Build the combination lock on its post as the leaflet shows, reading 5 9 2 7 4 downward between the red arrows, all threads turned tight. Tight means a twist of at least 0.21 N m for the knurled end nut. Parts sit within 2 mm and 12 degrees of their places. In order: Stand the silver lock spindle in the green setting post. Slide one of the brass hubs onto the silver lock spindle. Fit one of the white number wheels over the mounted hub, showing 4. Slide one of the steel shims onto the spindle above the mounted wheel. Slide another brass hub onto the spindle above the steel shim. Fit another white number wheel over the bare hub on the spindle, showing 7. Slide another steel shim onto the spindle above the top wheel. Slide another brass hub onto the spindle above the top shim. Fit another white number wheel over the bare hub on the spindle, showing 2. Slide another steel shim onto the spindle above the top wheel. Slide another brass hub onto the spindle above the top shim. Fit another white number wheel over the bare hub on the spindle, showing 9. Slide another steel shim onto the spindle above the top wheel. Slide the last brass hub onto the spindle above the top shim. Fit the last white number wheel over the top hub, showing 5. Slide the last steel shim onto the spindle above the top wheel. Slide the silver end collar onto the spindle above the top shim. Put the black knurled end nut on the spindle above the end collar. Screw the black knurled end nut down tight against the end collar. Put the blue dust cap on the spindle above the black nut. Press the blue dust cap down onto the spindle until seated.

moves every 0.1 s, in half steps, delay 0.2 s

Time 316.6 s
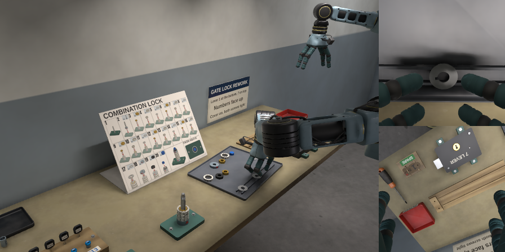C524 R639575591501600500404501471112t519434631i519566631m481566631r481434631e712535574 L569664507501600500563500578034t518525610i519475610m481475610r481525610e561590433

L500524502502500502500
hold
L502504498
hold
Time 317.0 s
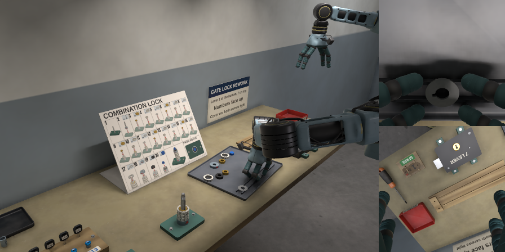C524 R639575591501600500404501471112t519434631i519566631m481566631r481434631e712535574 L569669508500600500563500578034t518525610i519475610m481475610r481525610e561592434

hold
hold
Lt500495499i500504499m500504499r500496499
hold
L502498500t500495500i500504500m500504500r500495500
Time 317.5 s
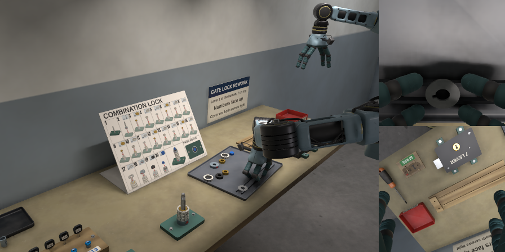C524 R639575591501600500404501471112t519434631i519566631m481566631r481434631e712535574 L569669508500600500563500578033t518524609i519475610m481475610r481524609e561592434

Lt500495500i500505500m500505500r500495500
Lt500495500i500505500m500505500r500495500
Lt500495500i500505500m500505500r500495500
Lt500495500i500505500m500505500r500495500
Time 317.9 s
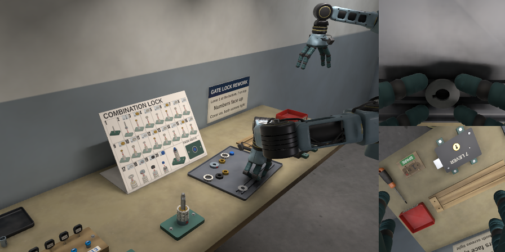C524 R639575591501600500404501471112t519434631i519566631m481566631r481434631e712535574 L569669508500600500563500578020t518517609i519481609m481481609r481519609e561592434

Lt500495500i500505500m500505500r500495500
Lt500496500i500505500m500505500r500495500
Lt500499500i500501500m500501500r500499500
Lt500498499i500503498m500503498r500497498
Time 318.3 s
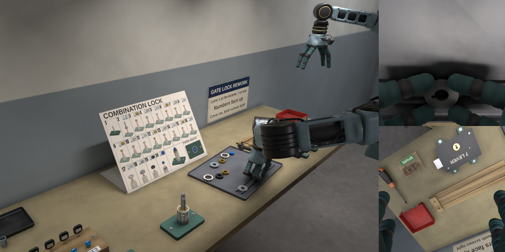C524 R639575591501600500404501471112t519434631i519566631m481566631r481434631e712535574 L569669508500600500563500578009t518512609i519487609m481486609r481513609e561592434

Lt500496498i500505497m500506497r500495497
L502496498t500496497i500507496m500507496r500493496
L500476498r500494496
L496454494500498500500t500496497
L476434475500486500500
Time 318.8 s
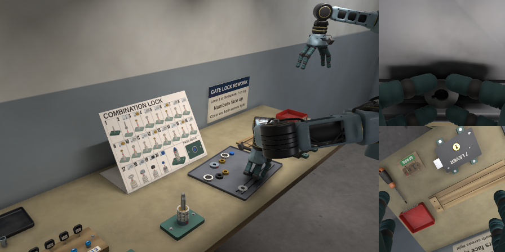C524 R639575591501600500404501471112t519434631i519566631m481566631r481434631e712535574 L569668508500600500563500578007t518511609i519488609m481488609r481512609e561592434

L453428453500472500500
L425434427500458500500
L408444408500448500500
L397452396498440500500
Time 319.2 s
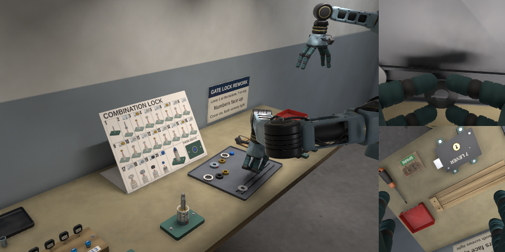C524 R639575592501600500404501471112t519434631i519566631m481566631r481434631e712535574 L562658502500600501553499585007t518511609i519488609m481488609r481512609e562588426

L391456393498438500500
L389458391498436500500
L389458391500436500500
L389458389498436500500
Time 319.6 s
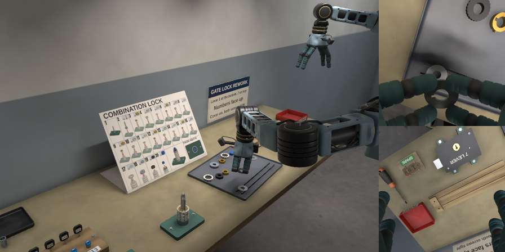C524 R639575591501600500404501471112t519434631i519566631m481566631r481434631e712535574 L545650485500600501522499597007t518511609i519488609m481488609r481512609e567585412

L389458389498436500500
L391458391498436502500
L391460391498438502500
L391468391498440502500
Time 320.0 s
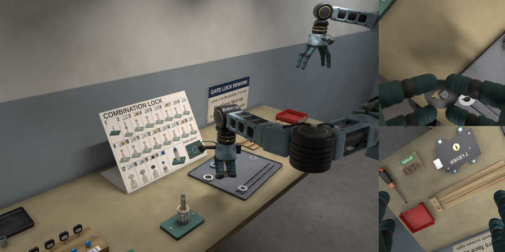C524 R639575591501600500404501471112t519434631i519566631m481566631r481434631e712535574 L527644468501600501487499599006t518511608i519488609m481488609r481512609e571584406

L393476393498444502500
L404486404498450502500
L417496419498460502500
L438500440498472502500
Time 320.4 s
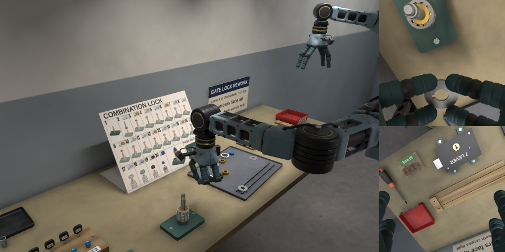C524 R639575591501600500404501471112t519434631i519566631m481566631r481434631e712535574 L510640451501600501457500590006t518511608i519488609m481488609r481512609e571584406

L459502459498480502500
L478500477
hold
hold
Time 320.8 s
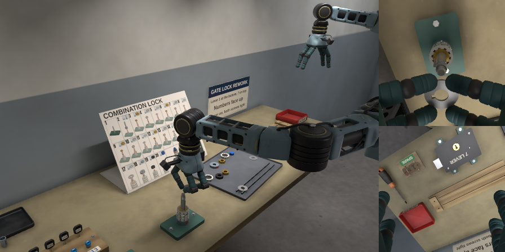C524 R639575591501600500404501471112t519434631i519566631m481566631r481434631e712535574 L501640443500600500445500583006t518511608i519488609m481488609r481512609e570584408

hold
hold
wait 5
L494502496500504500500
L483508491500506498500
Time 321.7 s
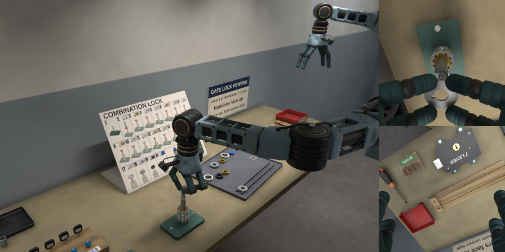C524 R639575591501600500404501471112t519434631i519566631m481566631r481434631e712535574 L501640443500600500444500583006t518511608i519488609m481488609r481512609e570584408

L483512491
L490514495
L498518498
L502522500
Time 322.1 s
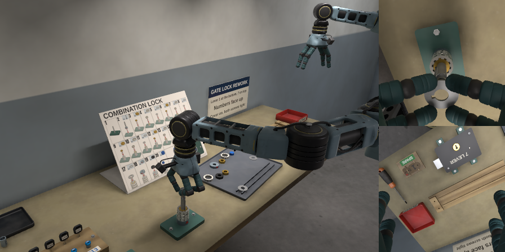C524 R639575591501600500404501471112t519434631i519566631m481566631r481434631e712535574 L498642441501600500446501584006t518511608i519488609m481488609r481512609e568585411

L504528500
L504536500
L502544500
L504550500
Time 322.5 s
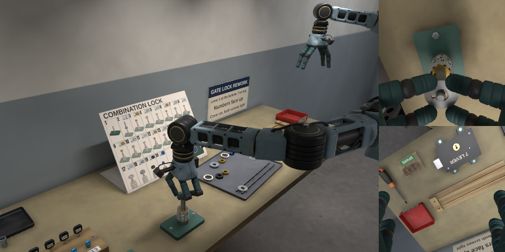C524 R639575591501600500404501471112t519434631i519566631m481566631r481434631e712535574 L498647441501600500447501585006t518511608i519488609m481488609r481512609e568585411

L504556500
L502552502
hold
L506506500
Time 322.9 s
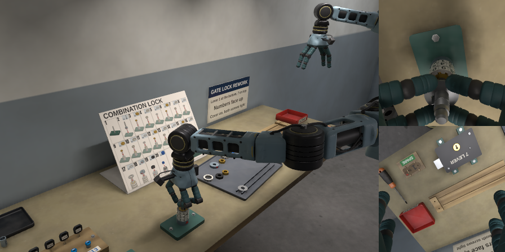C524 R639575591501600500404501471112t519434631i519566631m481566631r481434631e712535574 L498654441501600500447501585006t518511608i519488608m481488609r481512608e568587412

hold
hold
hold
hold
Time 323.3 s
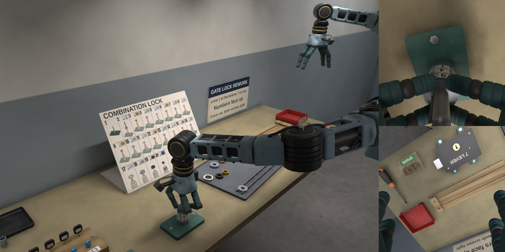C524 R639575591501600500404501471112t519434631i519566631m481566631r481434631e712535574 L498656441501600500447501585006t518511608i519488608m481488609r481512608e568587412

Lt500496498
Lt500500499i500502498m500503497r500498498
Lt500506501i500496500m500496500r500504500
Lt500510501i500491501m500492500r500509501
Lt500510501i500490501m500491501r500510501
Li500493501r500507501
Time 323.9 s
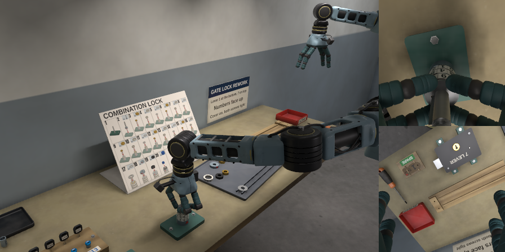C524 R639575591501600500404501471112t519434631i519566631m481566631r481434631e712535574 L498656441501600500447501585010t518514608i519487608m481487608r481513608e568587412

L502498500t500502500i500497500r500503500
hold
hold
hold
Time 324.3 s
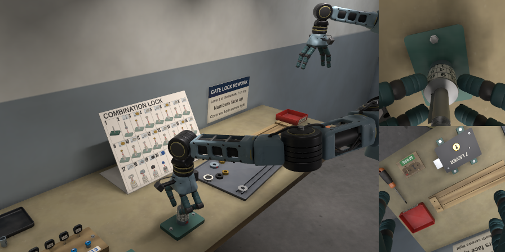C524 R639575591501600500404501471112t519434631i519566631m481566631r481434631e712535574 L498656441501600500447501585026t518521609i519479609m481479609r481521609e568587412

hold
Lt500505507i500495507m500495507r500505507
Lt500518518i500481518m500481518r500519518
Lt500532521i500465521m500465521r500535521
Lt500536514i500465515m500465515r500535515
Lt500524505i500472506m500472506r500528506
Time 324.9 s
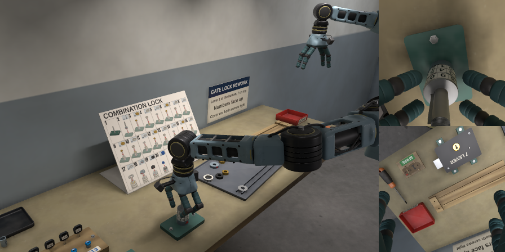C524 R639575591501600500404501471112t519434631i519566631m481566631r481434631e712535574 L498656441501600500447501585075t518546630i519455629m481455629r481545629e568587412

Lt500513500
Lm500493499r500507499
hold
L502494500t500495500i500506500m500505500r500495500
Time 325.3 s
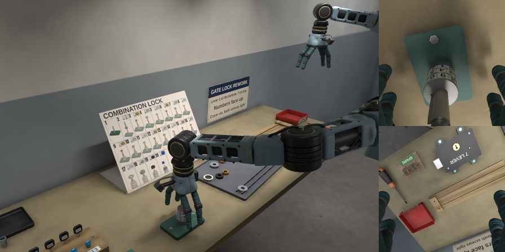C524 R639575591501600500404501471112t519434631i519566631m481566631r481434631e712535574 L498656441501600500447501585112t518566631i519434631m481434631r481566631e568587412

L502472500t500488500i500512500m500512500r500488500
L502442500t500489500i500511500m500512500r500488500
L504402502t500489499i500510499m500511499r500489499
L509376507500502500500t500489500i500510500m500511500r500489500
L524382533498508500500t500489500i500511500m500511500r500489500
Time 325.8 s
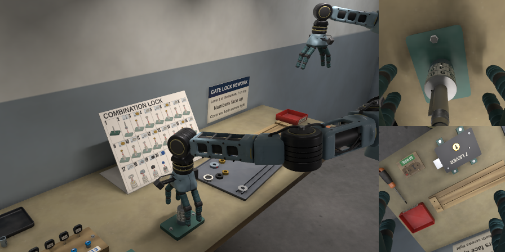C524 R639575591501600500404501471112t519434631i519566631m481566631r481434631e712535574 L498649441501600500447500585090t518553631i519446631m481447631r481553631e568586411

L544408565498516500500t500488500i500512500m500512500r500488500
L562450596500524500500t500489500i500511500m500511500r500489500
L576486615500526500500t500489500i500511500m500511500r500489500
L582516625500528500500t500488500i500512500m500512500r500488500
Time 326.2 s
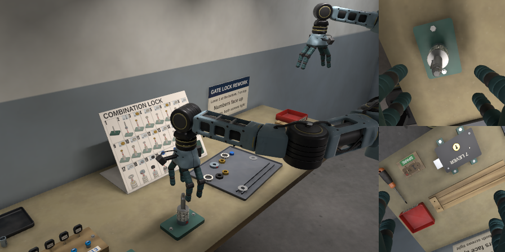C524 R639575591501600500404501471112t519434631i519566631m481566631r481434631e712535574 L502634447500600499451501587066t518540631i519458631m481458631r481542631e568583410

L584534627500526498500t500495500i500512500m500512500r500488500
L582546627502526498500t500495500i500505500m500505500r500495500
L582550625502526498500t500497500i500505500m500505500r500495500e479508541
L580554623502524500500t500495499i500505499m500505499r500495499
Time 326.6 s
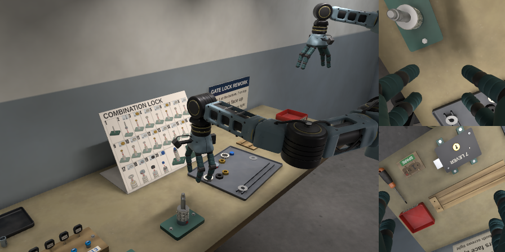C524 R639575591501600500404501471112t519434631i519566631m481566631r481434631e712535574 L515637469500600499466501594041t518529631i519471632m481472631r481528631e567585413

L580552619502524500500t500499500i500502500m500501500r500499500
L578550617502524500500i500501500m500501500r500499500
L576550613502524500500
L573548609502522500500
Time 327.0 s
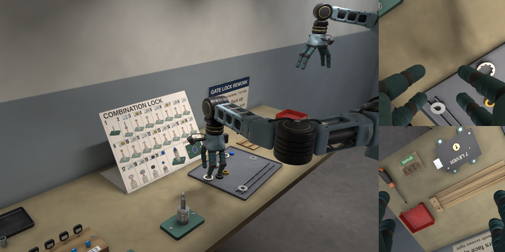C524 R639575591501600500404501471112t519434631i519566631m481566631r481434631e712535574 L525644486500600499477501597035t518525631i519474631m481474631r481526631e564586421

L569546604502520500500
L560540590502516500500
L551536577502514500500
L538528558502510500500
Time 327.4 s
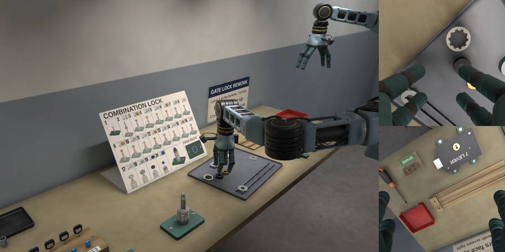C524 R639575591501600500404501471112t519434631i519566631m481566631r481434631e712535574 L536652503500600499489501599036t518526631i519474631m481475631r481525631e561590433

L529522540
L522516527502504500500
L515512519
hold
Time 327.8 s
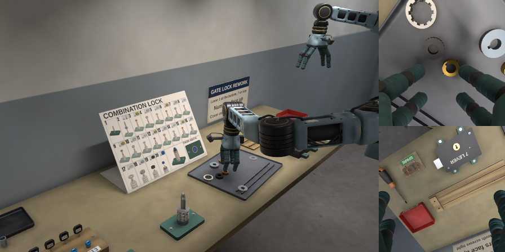C524 R639575591501600500404501471112t519434631i519566631m481566631r481434631e712535574 L542657513500600500494500600036t518526631i519474631m481475631r481525631e561592439

hold
hold
hold
hold
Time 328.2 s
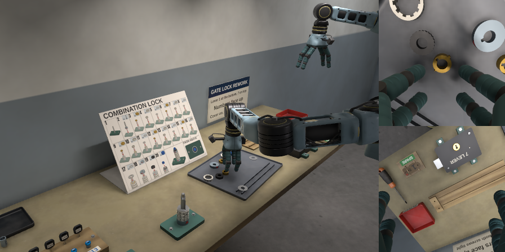C524 R639575591501600500404501471112t519434631i519566631m481566631r481434631e712535574 L544658515500600500495500600036t518526631i519474631m481475631r481525631e561593440

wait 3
L502498498
hold
hold
L504516498
L504530500
L504540500
L504536500
L504526498
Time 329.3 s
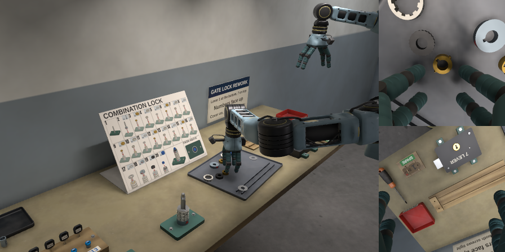C524 R639575591501600500404501471112t519434631i519566631m481566631r481434631e712535574 L544662515500600500495500600036t518526631i519474631m481475631r481525631e561594441

hold
hold
hold
hold
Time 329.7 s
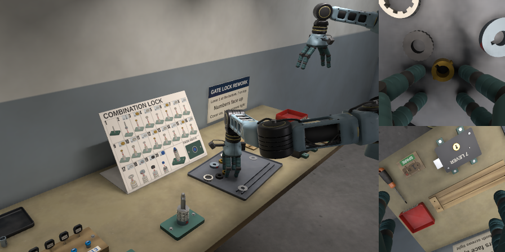C524 R639575591501600500404501471112t519434631i519566631m481566631r481434631e712535574 L544665515500600500495500600035t518526631i519474631m481475631r481526631e561595441

Lt500494500i500505500m500505500r500495500
hold
Lt500494500r500494500
Lt500494500i500506500m500506500r500494500
Li500506500r500494500
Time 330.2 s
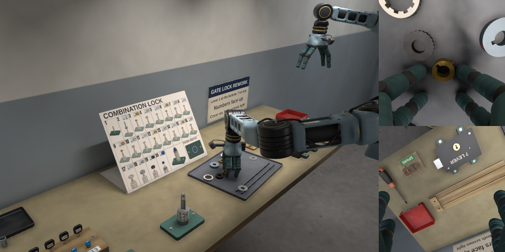C524 R639575591501600500404501471112t519434631i519566631m481566631r481434631e712535574 L544665514500600500495500600028t518520631i519476631m481476631r481523631e561595441

Li500506500m500506500
Lt500499499i500501499m500507499
Lt500498499i500502499m500505499r500498499
L502504502t500494498i500508498m500508498r500494498
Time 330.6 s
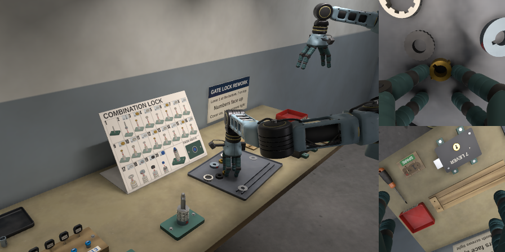C524 R639575591501600500404501471112t519434631i519566631m481566631r481434631e712535574 L544664514500600500495500600022t518518632i519480632m481477632r481517632e561595441

Lt500491497i500514496m500513496r500489496
Lt500489496i500518493m500517494r500486494
Li500518494
Lt500492497i500517494m500506498r500495498
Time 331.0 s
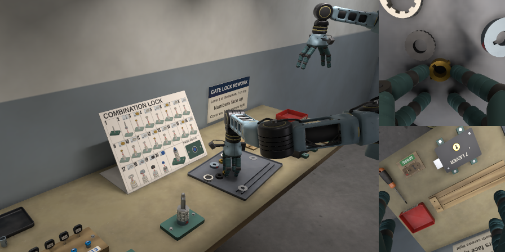C524 R639575591501600500404501471112t519434631i519566631m481566631r481434631e712535574 L544665514500600500495500600020t518515631i519479631m481485630r481510629e561595441

Lt500493498i500516495m500501500r500500501
Lt500494498i500514496m500499501r500501501
Li500513496m500498501r500502501
Lt500495499i500512497m500497501r500503501
